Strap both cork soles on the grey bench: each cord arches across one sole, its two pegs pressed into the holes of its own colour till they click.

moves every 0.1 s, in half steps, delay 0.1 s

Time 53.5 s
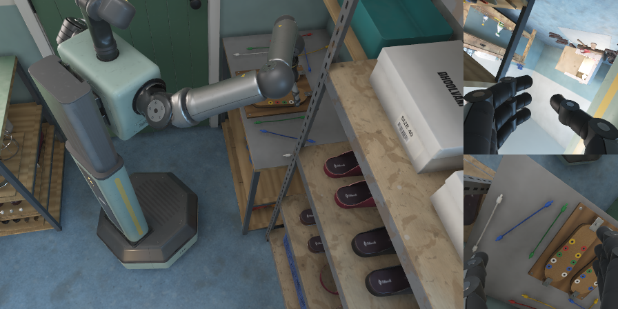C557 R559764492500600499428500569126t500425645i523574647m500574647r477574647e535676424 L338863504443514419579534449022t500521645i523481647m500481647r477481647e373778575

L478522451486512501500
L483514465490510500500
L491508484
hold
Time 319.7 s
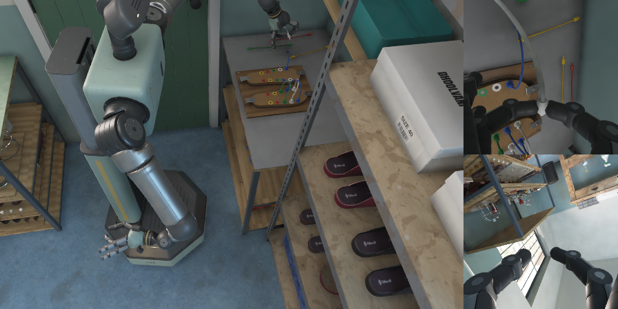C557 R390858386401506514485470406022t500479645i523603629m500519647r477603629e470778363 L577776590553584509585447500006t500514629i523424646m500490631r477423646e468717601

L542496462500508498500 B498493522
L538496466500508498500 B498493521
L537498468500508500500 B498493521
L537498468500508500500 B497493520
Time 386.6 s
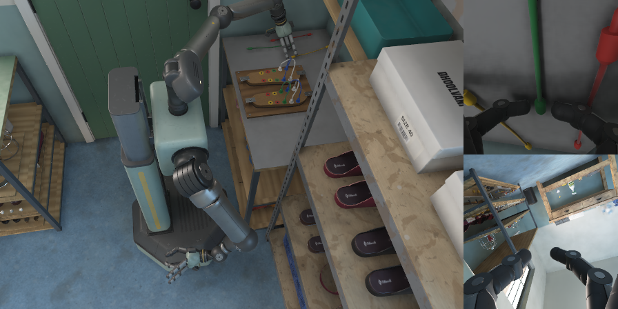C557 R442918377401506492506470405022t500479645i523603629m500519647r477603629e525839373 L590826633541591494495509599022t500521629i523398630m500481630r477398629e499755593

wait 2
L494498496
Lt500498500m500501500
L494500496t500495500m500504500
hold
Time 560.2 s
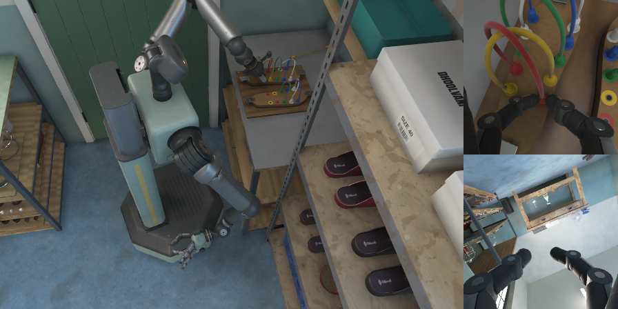C557 R449918391406506467530470409022t500479645i523603629m500519647r477603629e530839408 L551811561547582533541512410006t500514644i523405636m500491645r477405636e470715581

hold
L498502500t500496499
L498506498
L500512498
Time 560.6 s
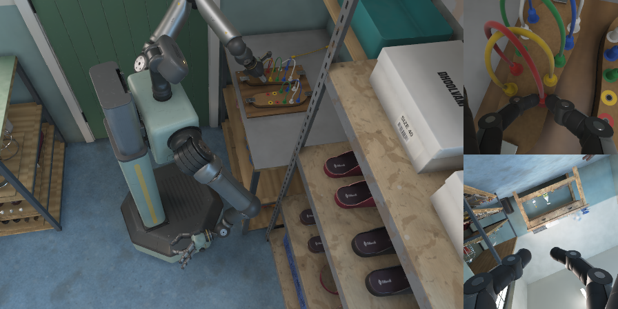C557 R449918391406506467530470409022t500479645i523603629m500519647r477603629e530839408 L551811561547582533541512410006t500514644i523405636m500491646r477402633e471715581

L500518500
L500522500
L500518500t500495498m500508497r500499499
L500514500t500494498m500510496
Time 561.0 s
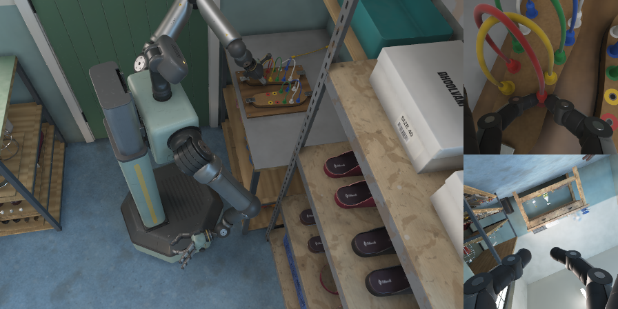C557 R449918391406506467530470409022t500479645i523603629m500519647r477603629e530839408 L551814561547582533541512410006t500513644i523405636m500490646r477402633e472716581

Li500496497m500512495
hold
Lt500493498i500497497m500514494r500499499
Lt500492497i500499499m500515493
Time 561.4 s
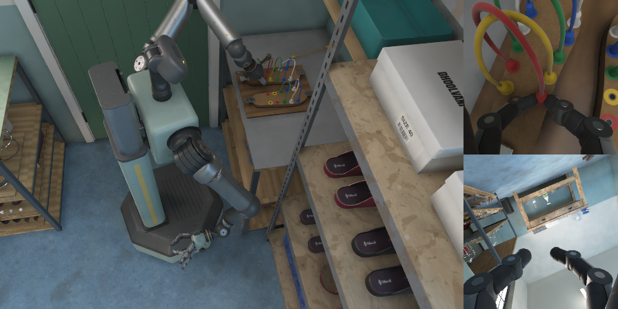C557 R449918391406506467530470409022t500479645i523603629m500519647r477603629e530839408 L551814560548582533541512410005t500513644i523402634m500490646r477403634e472717581

L496510504m500517493
L494510506i500503502
L492510506
L492512506
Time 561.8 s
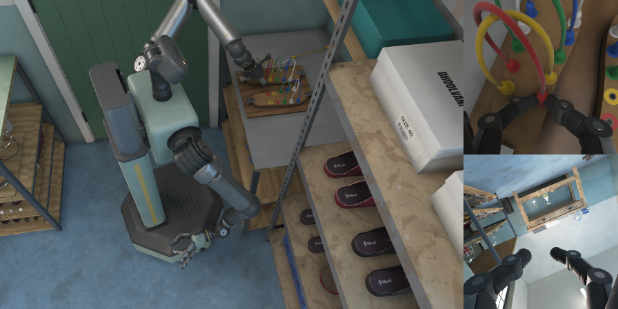C557 R449918391406506467530470409022t500479645i523603629m500519647r477603629e530839408 L551814561548581533541512410005t500513644i523404634m500491645r477405635e472717581

Li500502501m500513494r500498498
Lt500496499m500506498
Li500499499m500505498r500497497
hold
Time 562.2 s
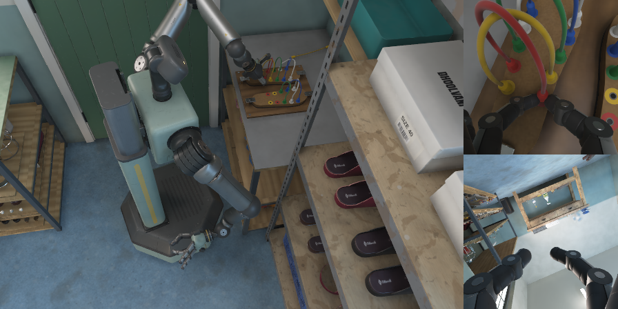C557 R449918391406506467530471409022t500479645i523603629m500519647r477603629e530839408 L550814561548581532541512410005t500513644i523407636m500491645r477407637e472717582

L492512504i500497498r500494495
hold
L488512505
hold
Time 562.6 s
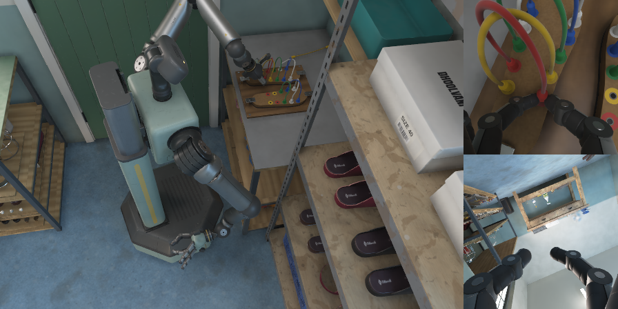C557 R449918391406506467530471409022t500479645i523603629m500519647r477603629e530839408 L550814561548581532541511410005t500514644i523404634m500491645r477405635e471717582

L488512505
Lt500496499
hold
hold
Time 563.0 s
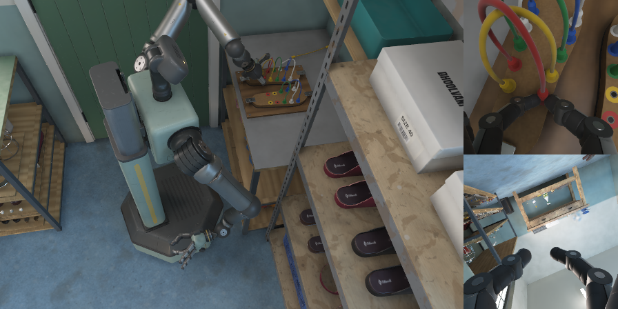C557 R449918391406506467530471409022t500479645i523603629m500519647r477603629e530839408 L550814561549581532541511410004t500514644i523404634m500492645r477404635e471717582

L490506506t500498499m500502499r500498499
L490500506t500499500m500499500r500499500
L492494504t500501500
L496488504t500501500
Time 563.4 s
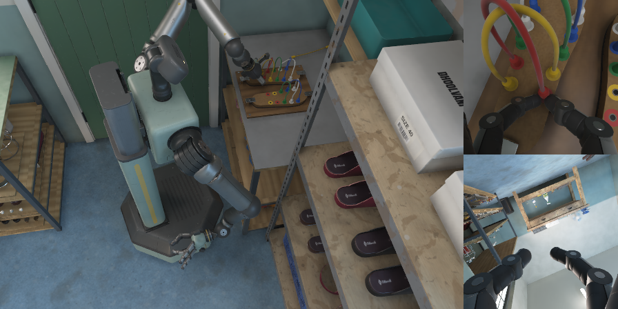C557 R449918391406506467530470409022t500479645i523603629m500519647r477603629e530839408 L549813561547582532541512410004t500514644i523404634m500492645r477403634e470716582

Lt500501500m500498501
Lt500501500m500498501
Lt500505500m500494501
Lt500508500i500497498m500491501r500496497
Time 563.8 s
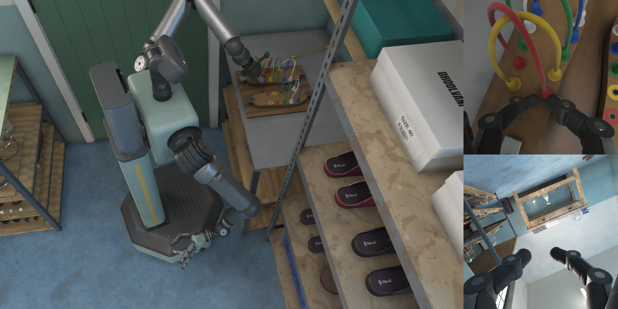C557 R449918391406506467530470409022t500479645i523603629m500519647r477603629e530839408 L549812562547582533541512410009t500516644i523404634m500490646r477405635e470716582

Lt500509500i500495496m500491501r500495496
Lt500506500
Lt500501500i500497497m500496500r500496496
L502496498t500496500i500498498m500501500r500496497
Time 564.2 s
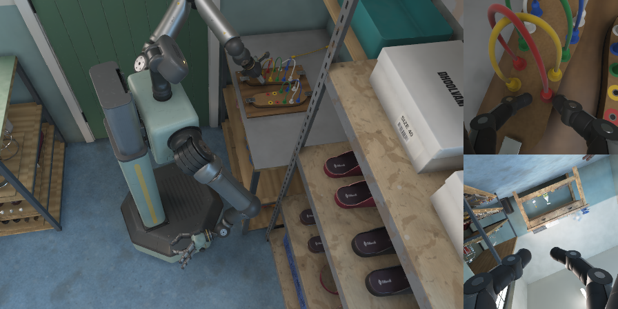C557 R449918391406506467530470409022t500479645i523603629m500519647r477603629e530839408 L549812562547582533541512410025t500524644i523399630m500481647r477400632e470716582

L512490497m500502500
L514490497m500505500
Lt500496500m500505500
Lt500496500m500505500
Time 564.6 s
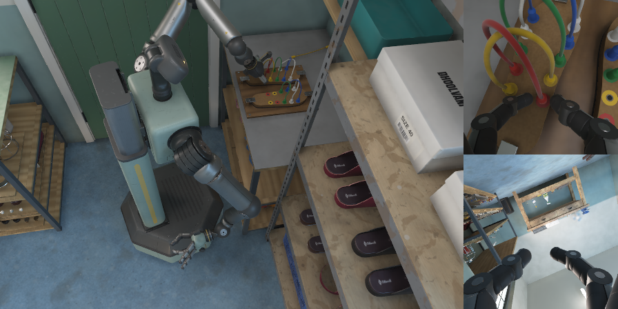C557 R449918391406506467530470409022t500479645i523603629m500519647r477603629e530839408 L551811561547582533541513410017t500519644i523398629m500485646r477398629e471715581

Lm500505500
Lt500496500m500505500
Lt500496500m500505500
Lt500499501m500500499
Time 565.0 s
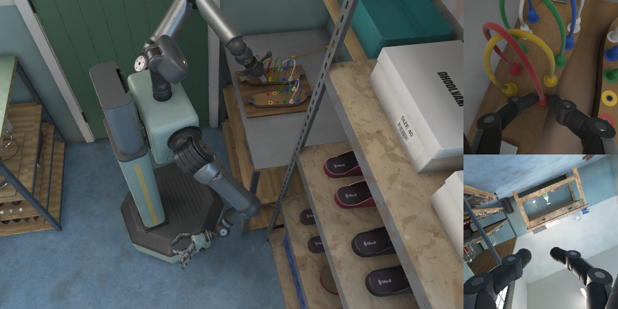C557 R449918391406506467530470409022t500479645i523603629m500519647r477603629e530839408 L551811561547582533541512410010t500516645i523398629m500489647r477397629e471715581

L498498500t500486494i500502502m500523488r500503502
Lt500471483i500504504m500543468r500506505
Lt500461472i500506505m500552450r500506505
Li500506505m500550452r500506505
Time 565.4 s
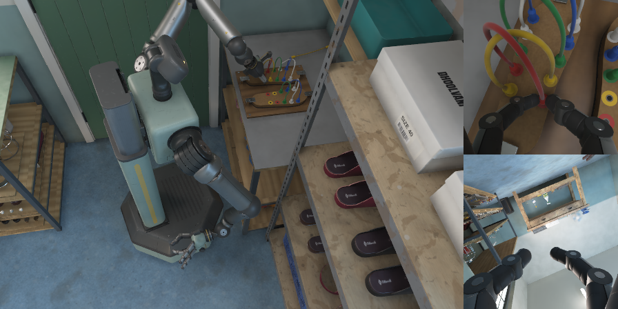C557 R449918391406506467530470409022t500479645i523603629m500519647r477603629e530839408 L551810561547582533541512410000t500511643i523401632m500495644r477402633e470715581

Lt500467477i500506505m500546457r500506505
Lt500470479i500507505m500546456r500507505
Lt500469478m500547455r500507504
Li500506504m500547454r500507504
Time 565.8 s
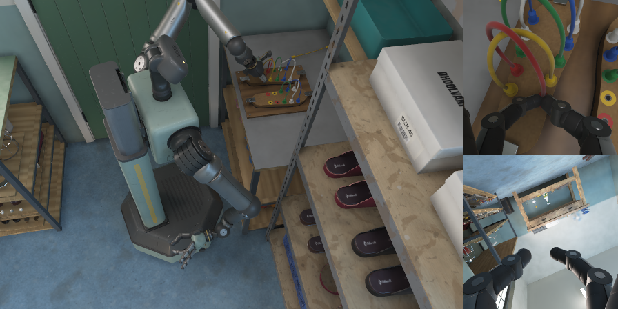C557 R449918391406506467530470409022t500479645i523603629m500519647r477603629e530839408 L551810561547582533541512410000t500509641i523409638m500495645r477409638e470715581

L498498500t500468477i500506504m500548452r500507504
Li500506504r500507504
Lr500507504
Li500502501r500506503
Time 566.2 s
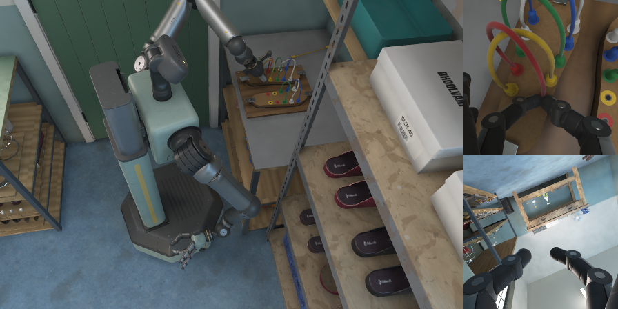C557 R449918391406506467530470409022t500479645i523603629m500519647r477603629e530839408 L551810561547582533541513410000t500509641i523415642m500495645r477417643e470715581

Lt500469479i500500499m500546456r500503501
Lt500481490i500493495m500533476r500493496
Lt500499500i500488492m500505496r500484490
Lt500509503i500487491m500489501r500482489
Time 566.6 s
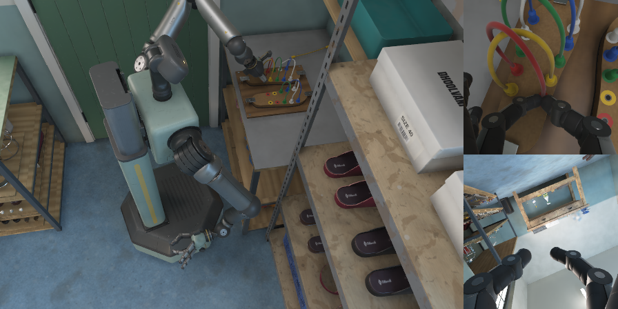C557 R449918391406506467530470409022t500479645i523603629m500519647r477603629e530839408 L551810561547582533541513410000t500509642i523413640m500495645r477417642e470715581

Lt500511504i500487490m500487502r500487491
Lt500512504r500491493
Lt500510503m500494502r500494495
Lt500503501
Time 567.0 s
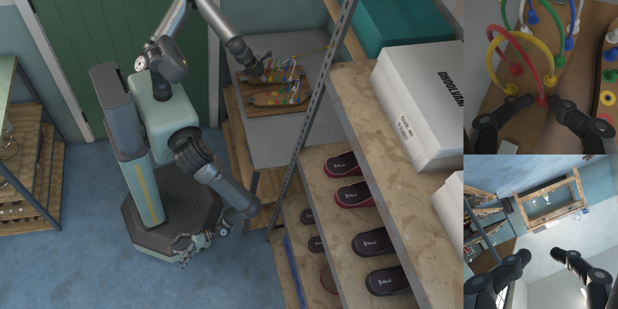C557 R449918391406506467530470409022t500479645i523603629m500519647r477603629e530839408 L551810561547582533541512410017t500518645i523399630m500484646r477401632e470715581

L500500502t500499500
L504502504m500501500
L506504504t500495499m500504499
Lt500493500m500506500
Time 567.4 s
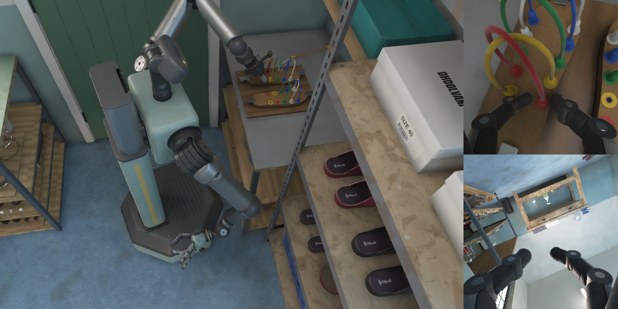C557 R449918391406506467530470409022t500479645i523603629m500519647r477603629e530839408 L552811562547582533541512410018t500519645i523398629m500484647r477398629e471716581

L500498502
Lt500499500m500505500
Lm500506500
Lt500488495i500501501m500516493r500501501
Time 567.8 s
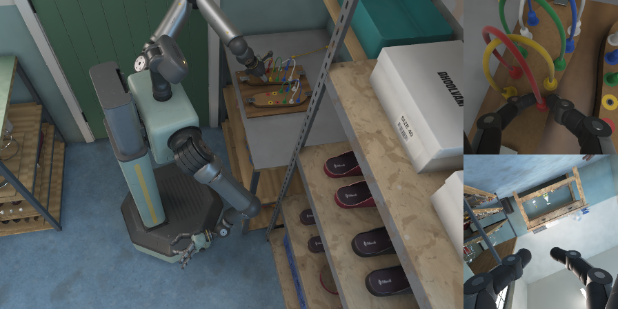C557 R449918391406506467530470409022t500479645i523603629m500519647r477603629e530839408 L552811562547582533541512410010t500516646i523398629m500488647r477398629e471716581

Lt500478489i500506505m500528484r500506505
Lt500475488m500529482
Lt500476488i500506505m500530481r500506505
Lt500478490i500506505m500529483r500506505
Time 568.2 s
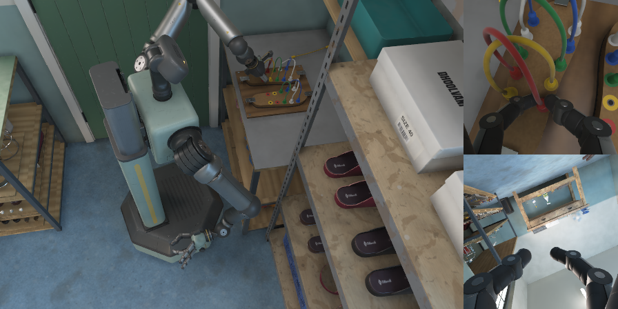C557 R449918391406506467530470409022t500479645i523603629m500519647r477603629e530839408 L552811562547582533541513410005t500513644i523403634m500491646r477403634e471716582

Lt500479490i500507505r500507505
Li500507505r500507505
Li500507504r500507504
L498500498i500507504r500507504
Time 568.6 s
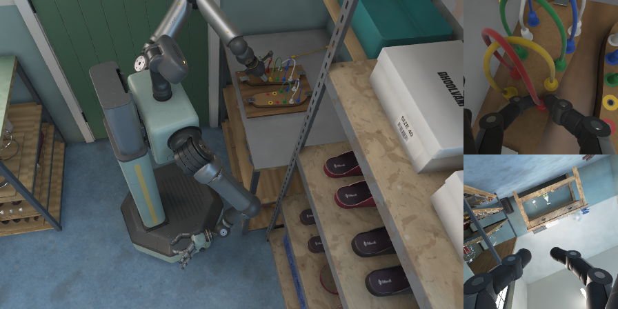C557 R449918391406506467530470409022t500479645i523603629m500519647r477603629e530839408 L552811562547582533541513410004t500512645i523410639m500490646r477410639e471716581

L496504494i500507504r500507504
L496510492t500478489i500507504m500531481r500507504
L496516492t500474485i500506503m500537474
L496522496t500470482m500543468r500504502
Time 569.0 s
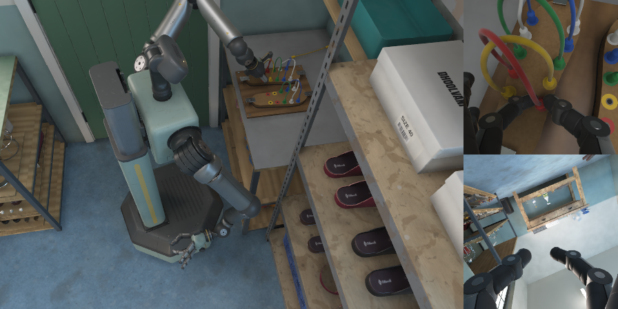C557 R449918391406506467530470409022t500479645i523603629m500519647r477603629e530839408 L552812561548581533541513410004t500511644i523418644m500489647r477418644e472716581

L496528498t500468479i500503501m500547462
L490526498t500470478i500503501m500543461
L486518497t500467475m500546455r500502500
Lt500507503i500476484m500497503r500477485
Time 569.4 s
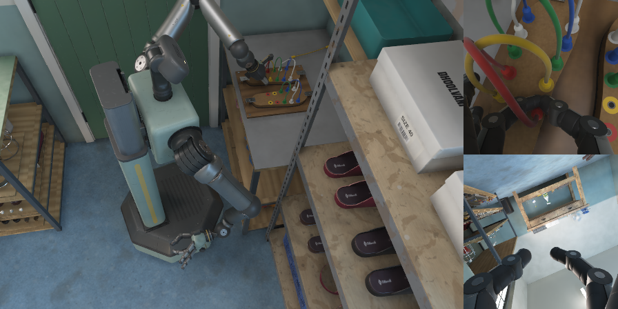C557 R449918391406506467530470409022t500479645i523603629m500519647r477603629e530839408 L553814561548581533541512410000t500506642i523422645m500495644r477420645e474717581

Lm500500503
hold
Lt500497499i500492494m500511495r500493495
Lt500482490i500502502m500533476r500503502
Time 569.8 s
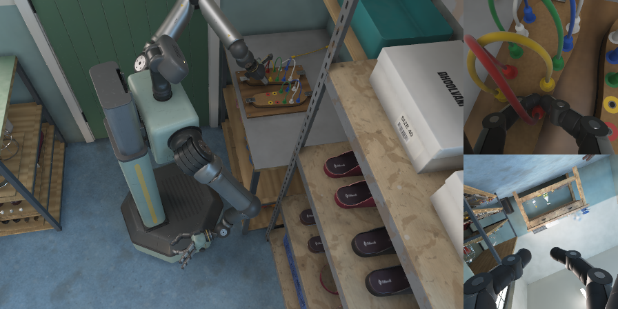C557 R449918391406506467530470409022t500479645i523603629m500519647r477603629e530839408 L553814561549581533542512410000t500508642i523398630m500494647r477398630e473718581

L488512497m500532477
L486504497t500494496i500502502m500516489r500502501
L486496497t500509502i500498498m500495499r500495496
L486492497t500515503i500496497m500485501r500491492
